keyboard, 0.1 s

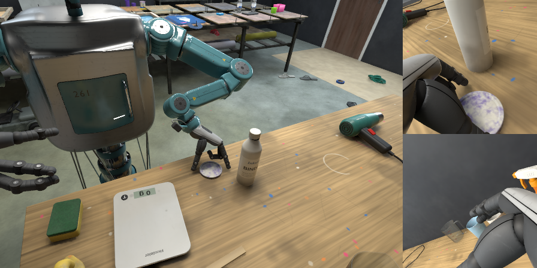R -251 271 299, 90 18 41, 41 0 -91, 96, tips 15 -12 123, 21 106 124, 4 106 125. L 49 533 533, 5 90 -44, -99 0 -10, 68, tips 15 10 124, 16 -103 125, 6 -44 74. Camera 1433, 2 60 80, 100 -3 0

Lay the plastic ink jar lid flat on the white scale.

L> f3
